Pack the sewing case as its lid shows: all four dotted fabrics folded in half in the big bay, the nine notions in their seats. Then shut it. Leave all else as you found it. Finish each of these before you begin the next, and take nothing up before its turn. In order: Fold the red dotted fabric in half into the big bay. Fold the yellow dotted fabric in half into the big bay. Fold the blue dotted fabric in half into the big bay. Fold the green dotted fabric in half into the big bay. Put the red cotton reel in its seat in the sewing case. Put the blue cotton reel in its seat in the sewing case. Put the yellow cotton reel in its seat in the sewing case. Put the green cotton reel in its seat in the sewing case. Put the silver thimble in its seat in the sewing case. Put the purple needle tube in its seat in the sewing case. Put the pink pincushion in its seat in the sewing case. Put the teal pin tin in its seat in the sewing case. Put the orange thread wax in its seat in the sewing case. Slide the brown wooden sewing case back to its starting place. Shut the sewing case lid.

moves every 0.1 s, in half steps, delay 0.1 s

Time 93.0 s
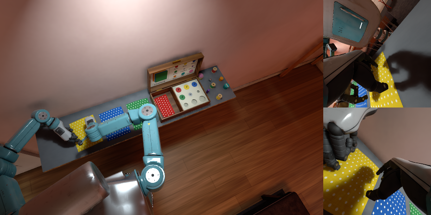C567 R422775333500600501452499588039t515510624i515584625m506544574e504717334 L398775319526594522433502574039t515490624i515416626m506456574e351717264

R500512500 L500512500
R500512500 L500512500e501498502
R500512500 L500512500
R500510500 L500510500
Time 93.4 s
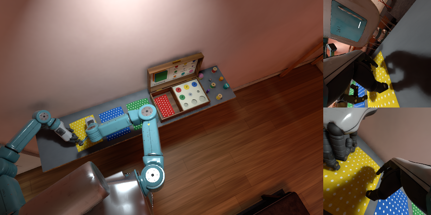C567 R422777333500600501452499588039t515510624i515584625m506544574e504718334 L398778319526594522433502574039t515490624i515416626m506456574e351717265

R500510500 L500510500
R502510499 L500510500
R502508499 L500508500
R500506500 L500506500
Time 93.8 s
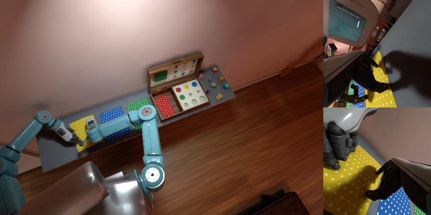C567 R423779332500600501452499588039t515510624i515584625m506544574e504719333 L398779319526594522433502574039t515490624i515416626m506456574e352718265

hold
L500506500
Rt500500501 Lt501500500
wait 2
Rt500504500i500495500 Lt501495500i500504499
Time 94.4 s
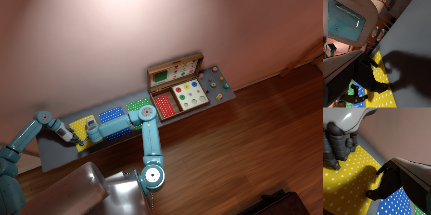C567 R422779332500600500452500588039t515510625i515584625m506544574e504719333 L398779319526594522433501574039t514490624i515416626m506456574e352718264

Rt500503500
Rt500503500i500495500 Li500505500
Rt500504500i500495500 Lt501495500i500505500
Ri500495500
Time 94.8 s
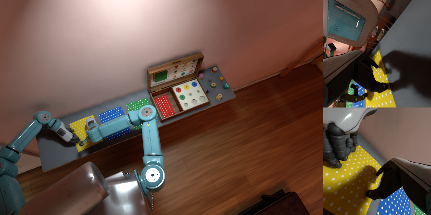C567 R422779332500600500452500588035t515511625i515578625m506544574e504719333 L398780319526594522433501574035t514489624i515421625m506456574e352718264

Ri500495500 Lt501495500i500505500
Rt500504500i500495500 Li500504500
Rt500505500i500495500 Lt501495500i500504500
Ri500495500 Lt501495500i500504500
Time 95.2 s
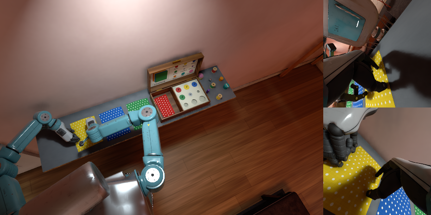C567 R422779332500600500452500588033t515511625i515573625m506544574e504719333 L398780319526594522433501574032t514487624i515425625m506456574e352718264

Ri500495500 Li500504500
Rt500506500i500495500 Lt502495500i500504500
Ri500494500 Lt502495500i500505500
Ri500494500 Lt502495500i500505500
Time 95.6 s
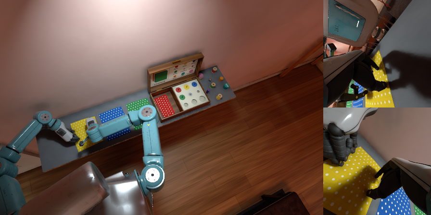C567 R422779332500600500452499588029t515512625i515569626m506544574e504719333 L398780319526594522433501574028t513485624i515429625m506456574e352718265

Rt500506500i500493500 Lt501495500i500505500
Rt500506500i500493500 Lt501495500i500505500
Rt501507499i501492499 Lt502494500i501506500
Rt500507499i501491499 Li501506500
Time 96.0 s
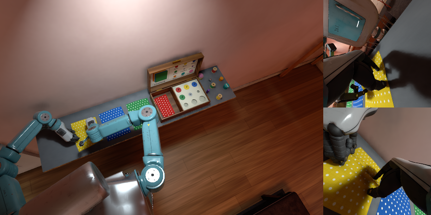C567 R422779333499600501452499588020t515517625i515561626m506544574e504719333 L398779319527594522433502574022t514481624i515433626m506456574e352718265

Rt500507500i501492500 Lt502495500i501507500
Ri501494500 Lt501495500i501508499
Rt500505500i501493499 Lt501495500i501509499
Rt500507500i501492498 Lt501495500i501508499
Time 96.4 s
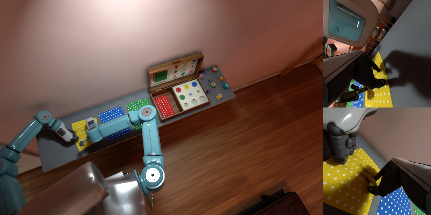C567 R422779332499600501452499588011t515523625i516553626m506544574e504719333 L398779319527594522433502574014t514477624i516440626m506456574e352718265

Ri501494498 Lt501494500i501506500
Rt501508500 Lt501494500i501506500
Rt501512497i501493497m500500499 Lt501494500i501507500
Rt502522493i503485493m500500497 Lt500494500i501508499
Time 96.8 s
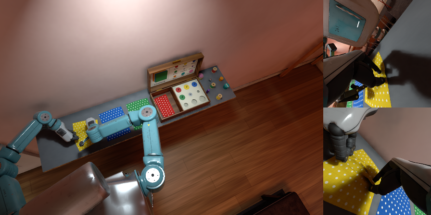C567 R423779332500600500452500588002t515528625i518546624m506544574e504719333 L398779319527594522433502574006t515471625i516444627m506456574e352718265

Rt503527490i504478489 Lt500494500i501509498
Ri504480489m500500497 Lt501494500
Rt503526491i504479488m500500497 Lt501493499
Rt503527490m500500497 Lt501493500
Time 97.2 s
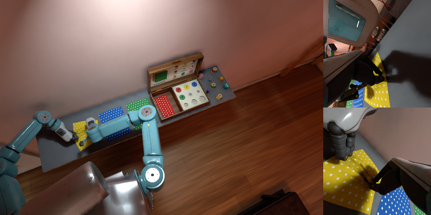C567 R422779333500600501452499588000t515531624i518543623m506544570e504720333 L398779319526594522433501574000t514467625i517454624m506456574e352718264

Rt503527490m500500497 Lt502492499
Rt503527490m500500497 Lt502492499
Rm500500497 Lt502491499
Rm500500497 Lt502491499
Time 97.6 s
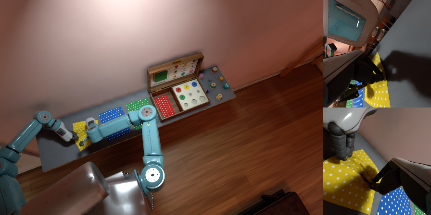C567 R422779333500600501452499588000t515531624i518544623m506544567e504720333 L398779319526594522433501574000t513464625i517453624m506456574e352718264

Rt503527490m500500497 Lt502490499
Lt502490499
Rm500501498 Lt503489497i501506498
Lt504479492i503516493m500500498
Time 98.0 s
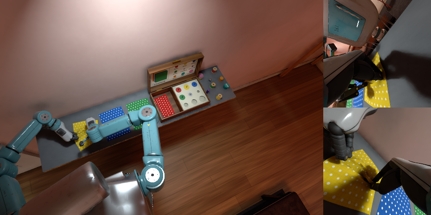C567 R422779332500600501452499588000t515532624i518544623m506544563e504720333 L398779319526594522433501574000t512461626i517452625m506456574e352718264

Lt505469487i505525487m500500497
Lt506468486i505526485m500500497
Lt507469487i505525486m500500497
Lm500500497
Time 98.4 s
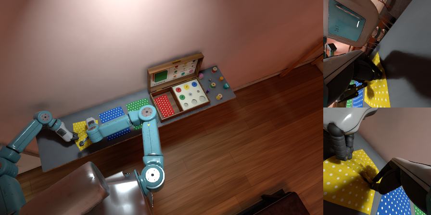C567 R422779332500600501452499588000t515532624i518544623m506545563e504720333 L398780319526594522433502574000t508450622i519461621m506456570e352719265

Lt509479490i503516490m500500497
Lt509480491i503515491m500500497
Lm500500497
Lm500500497
Lm500500497
Lm500500497
Lm500500497
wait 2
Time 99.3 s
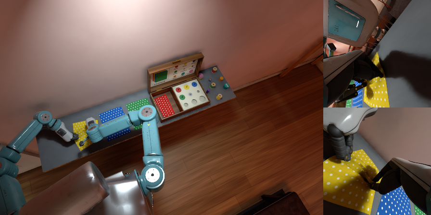C567 R422779332500600501452499588000t515532624i518544623m506545563e504720333 L398780319526594522433502574000t508449622i519462621m506453565e352719265

Lm500501498
hold
hold
hold
Lm500501498
hold
hold
hold
hold
hold
hold
hold
hold
hold
hold
hold
hold
Rt503527490
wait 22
L500496500
L500492500t508489496i501507496m500501500
L498490501t507511502i498485504m500502504
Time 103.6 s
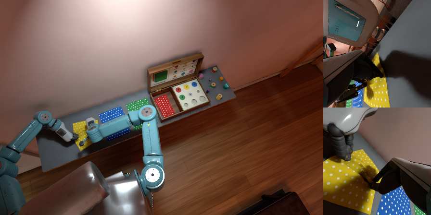C567 R422779332500600501452499588000t515532624i518544623m506545563e504720333 L398779319526594522433502574000t508449622i519462621m506454565e352718264

L498488501t505528503i496465506m500502508
L500486500499500503500t505526503m500501505
L501486502496500505500t505526503i498473504m500500505
L501488502491500511500t503513500i500489499m500501503
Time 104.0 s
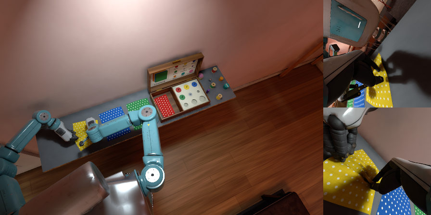C567 R422779332500600501452499588000t515532624i518544623m506545563e504720333 L398777319525595521433501574017t513474625i516429626m506456572e352717265

L501488502486500514500i499495499
L499492503486500514500
L499494503489500512500i499499500
L501496502494500509500
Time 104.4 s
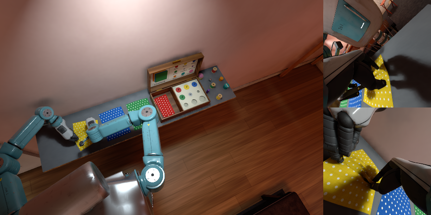C567 R422779332500600501452499588000t515532624i518544623m506545563e504720333 L397775319515598512433502574025t515481624i515425625m506457574e356714269

hold
hold
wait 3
L500502500
L501504502
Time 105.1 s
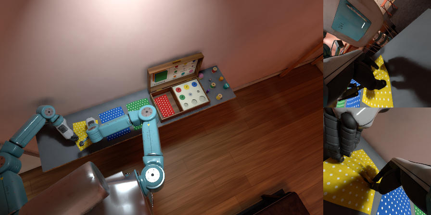C567 R422779332500600501452499588000t515532624i518544623m506545563e504720333 L397774319514598511433501574026t515481624i515425625m506457574e357714270

hold
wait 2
R500506500t502523492i503483491m500500501
R501506502501498502500t501507497i499503499m500499505
Rt500488500i497527503m500499509
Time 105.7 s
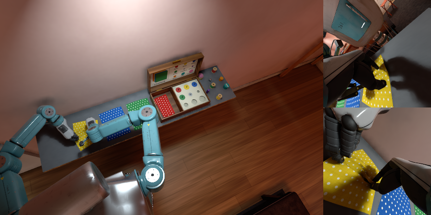C567 R422779332500600501452499588000t515532624i518544623m506545563e504720333 L398775319514598511433501574026t515481624i515425625m506457574e357714270

R501506502t500481500i497534502m500501507
Rt500478501i498531501m500501504
Rt501481500i500523499m500500502
Rt501486500i500514499m500499503
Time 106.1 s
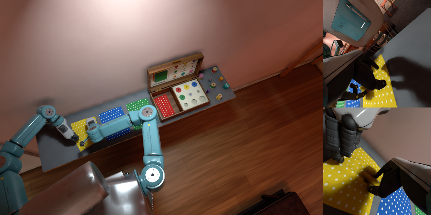C567 R422779333499600501451498587029t515518624i515578625m506545571e504720333 L398775319514598511433501574026t515481624i515425625m506457574e357714270

Rt501488500i500502500
Ri500496501
hold
Rt500499500
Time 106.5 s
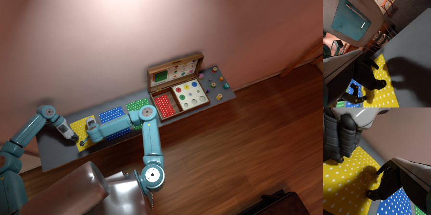C567 R422779333499600501451499587039t515509624i515582625m506544574e504720333 L398775319514598511433501574026t515481624i515425625m506457574e357714270

Rt500511500i500492499m500500498
Rt501520499i501484498m500500497
Rt501523498i501483498m500500497
Rt501517498i501491499m500500497 L498500501
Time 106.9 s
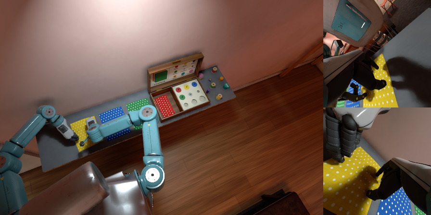C567 R422779332499600500451499587030t515514624i516573625m506544572e504720333 L398775319514598511433501574026t515481624i515425625m506457574e357714270

Rt500491501i499513502m500500502
Rt499483502i499516502m500499503
R500504500502502499500t499481502i499513501
R502506499t499484501i499507500m500500502
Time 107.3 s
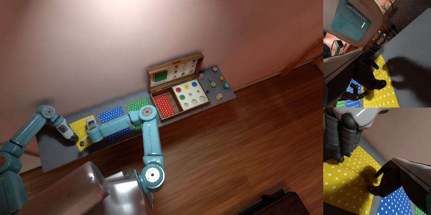C567 R422779333499600501451498587026t515519624i515578626m506543573e504720333 L397775319514598511433501574026t515481624i515425625m506457574e357714270

Rt500487500i500502500
Rt500489500
Ri500499500
hold
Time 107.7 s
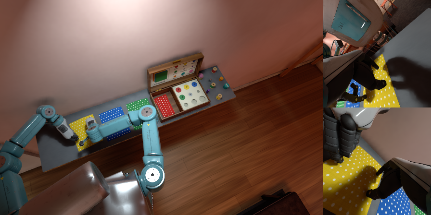C567 R422779333499600501452499588038t515509625i515581626m506543574e504720333 L397775319514598511433501574026t515481624i515425625m506457574e357714270

Rt500496500
hold
Rt500498500
Rt500499499
Rt500500499
Rt500501500 Lt500501500i500499500
L502502499498498501500t500506500i500495500
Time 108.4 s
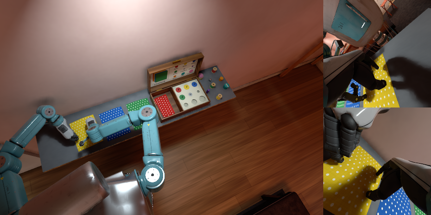C567 R422779333499600501452499587038t515509624i515581626m506543574e504720333 L397775319514598511433501574026t515481624i515425625m506457574e357714270

Rt500502500 L503506501497494502500
Rt501503500 L506510501495490503500
L506512501494486506500
Rt501504501 L506512501494486506500
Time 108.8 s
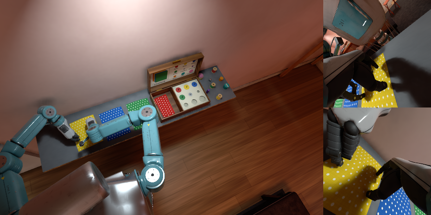C567 R422779333499600501452499587038t515510624i515581626m506543574e504720333 L398776319510599509428502569034t515487624i515420625m506457574e357715270

L503512501495490503500
Rt501505501i500499500 L501510502497494502500
Rt501505500 L500510500
L500510500e501498502
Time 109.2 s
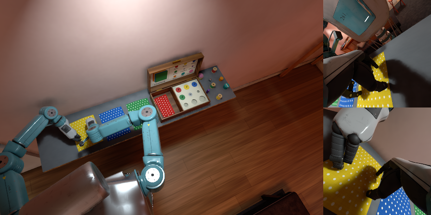C567 R422779332500600501451499587036t515511625i515580626m506543574e504720333 L399779319508599506424502565034t515487624i515420625m506457574e358716270

Rt501506500 L500510500
L499506503
Rt501506499 L499508503
Rt502506499
Rt502507499
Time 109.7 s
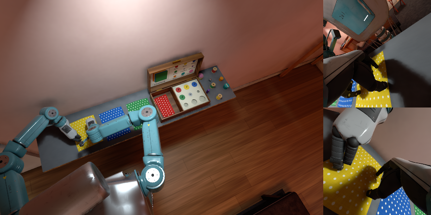C567 R422779332500600501451499587035t515512624i515580626m506543574e504720333 L399779319507599507424501565033t515486624i515420625m506457574e358715271

hold
Lt500501501
hold
Rt500502501i500496500 Lt500496500i500504500
Rt500500501i500490500 Lt500495500i500510500
Rt500510499i501490499m500500499 L500508500i500505500
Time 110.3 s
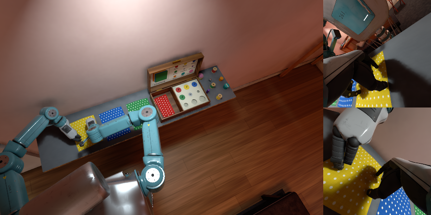C567 R422779332499600501451499587032t515514624i515578626m506543574e504720333 L399779319507599507424501565031t516485624i515422625m506457574e358715271

Rt502527495i503478495m500500497 Li500505500
Rt503541488i504468488 Lt499495500i500504500
Rt504536488i504472488m500500497
Rt502518494i503487495m500500497
